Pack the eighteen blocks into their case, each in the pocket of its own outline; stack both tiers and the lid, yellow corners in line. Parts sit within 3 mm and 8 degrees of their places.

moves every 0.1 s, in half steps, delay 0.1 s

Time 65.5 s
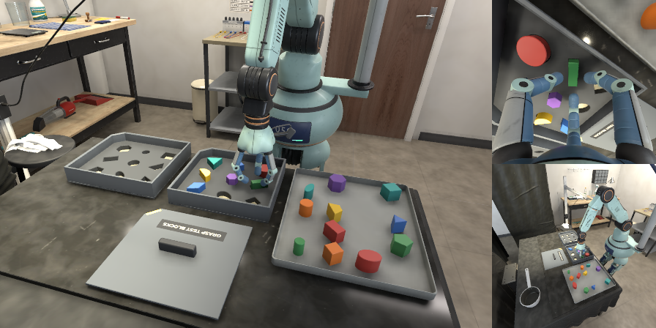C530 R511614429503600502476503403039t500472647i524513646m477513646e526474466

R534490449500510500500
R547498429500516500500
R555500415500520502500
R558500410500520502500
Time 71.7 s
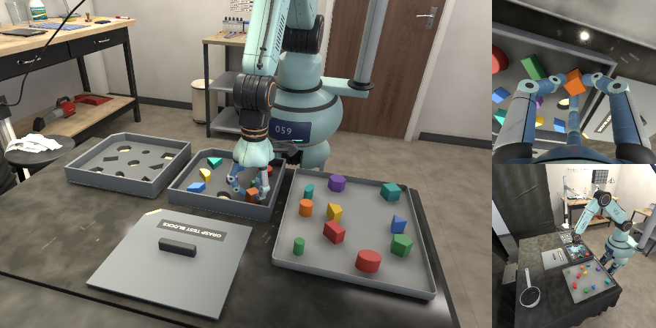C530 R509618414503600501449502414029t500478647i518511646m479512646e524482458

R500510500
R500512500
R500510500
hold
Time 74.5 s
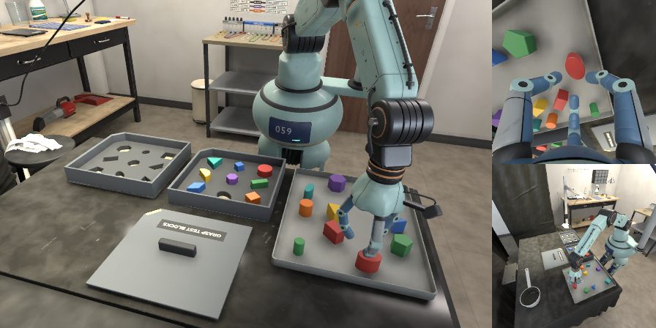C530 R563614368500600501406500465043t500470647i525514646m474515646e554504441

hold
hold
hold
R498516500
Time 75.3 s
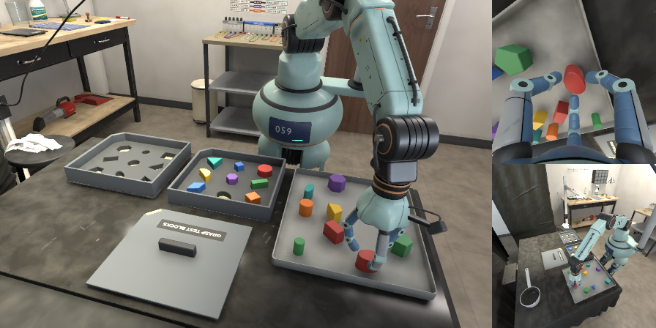C530 R565620366500600500406500466043t500470647i525514646m474515646e555510438

R500502500
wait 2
Rt500505500i496498500m504497500
hold
Rt500505500
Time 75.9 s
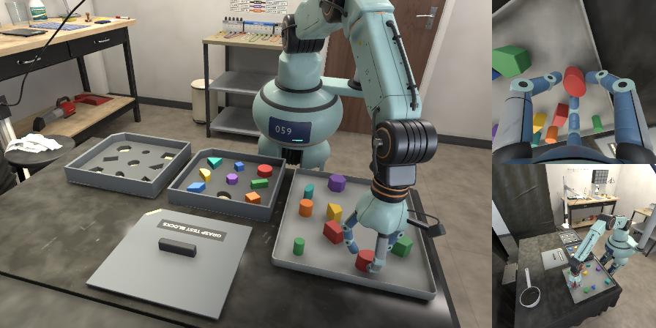C530 R565621366500600500406500466041t500471647i525514646m475515646e555510438

Rt500505500i496498500m504498500
Rt500502500i499499500m501499500
Rt500505498i494496498m506497498
Rt500508496i490494495m510494495
Rt500510495i487492494m513493494
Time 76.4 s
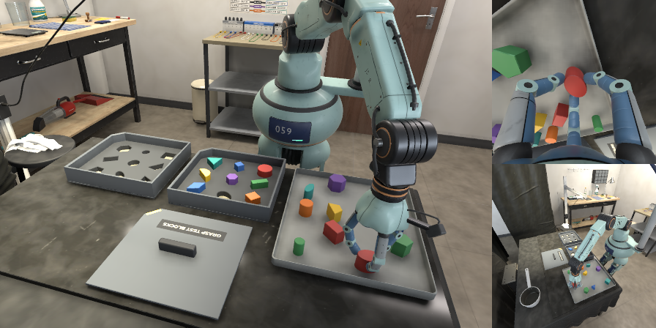C530 R565621366500600500406500466034t500476647i522513647m478513647e555510438

R500498500t500509496
R498488501
R495474503500502500500
R480452513500508500500
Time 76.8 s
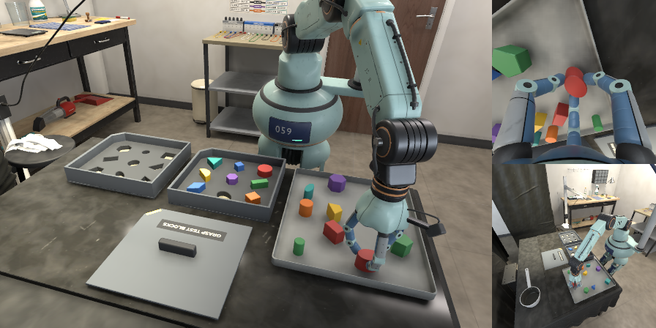C530 R565619366500600500406500467032t500477646i521512646m479512646e555508439

R462440527500512500500
R442442541500518500500
R429456550500524500500
R422472556500528500500
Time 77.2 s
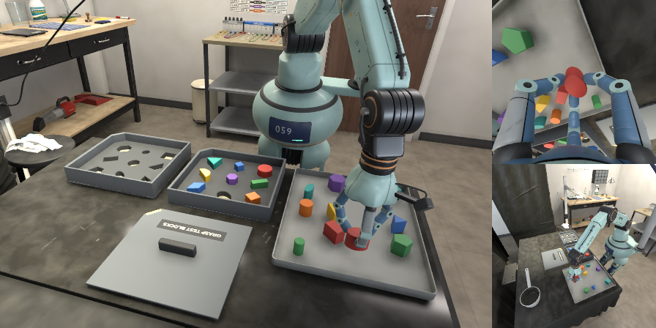C530 R555608373500600499403500478032t500477646i521512646m479512646e549493446

R417488559502528500500
R415498559502528500500
R417500559502528500500
R417500559502530500500
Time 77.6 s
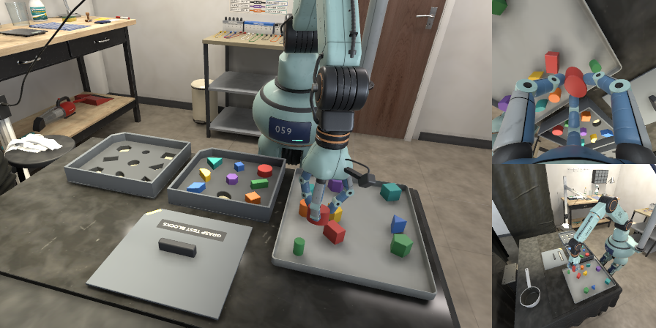C530 R539605385500600499400500496032t500477646i521512646m479512646e542486452

R417500559500530502500
R414500561500528502500
R417498559500528500500
R414500561502528500500
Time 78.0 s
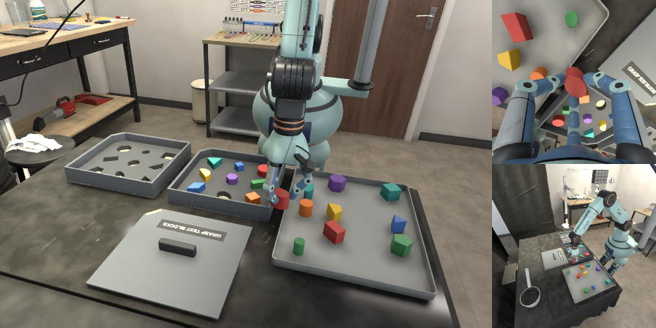C530 R518605400500600499402500521032t500477646i521512646m479512646e531478460

R416502561502528500500
R417506559500530502500
R422514556500526502500
R432530547502522500500
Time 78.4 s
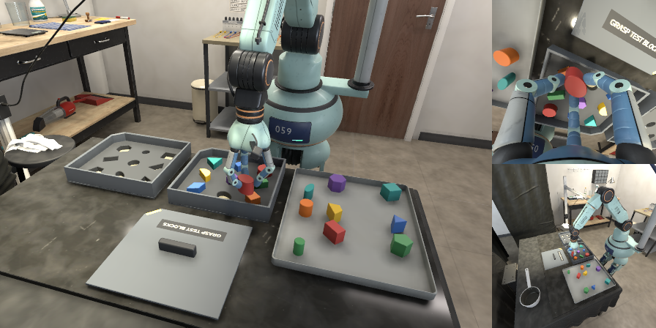C530 R500606413499600498409500542032t500477646i521512646m479512646e522476465

R452542533502516500500
R472538520500510502500
R490526508
R498514501
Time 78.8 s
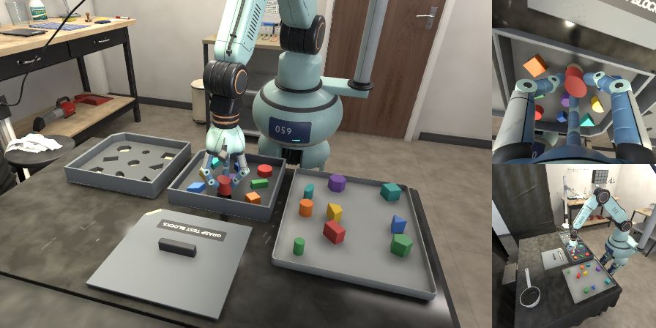C530 R491613419499600499414500552032t500477646i521512646m479512646e517479464

R500504500
hold
hold
hold
R502504499502502500500
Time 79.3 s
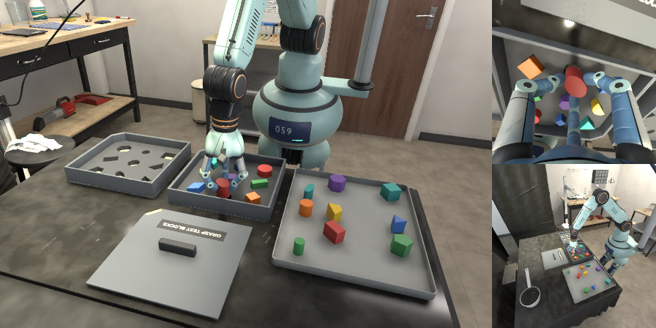C530 R491615420499600499414500552032t500477646i521512646m479512646e517480463

R505508495504504499500
R505508497
R500508498502502500500t500508497i487494494m512495495
R500510500
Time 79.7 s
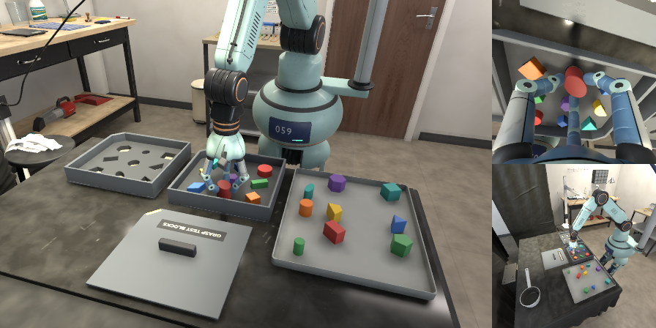C530 R491617419499600501415499553032t500477646i521512646m479512646e517482461

R500510500
R500510500
R500510500
R500510500
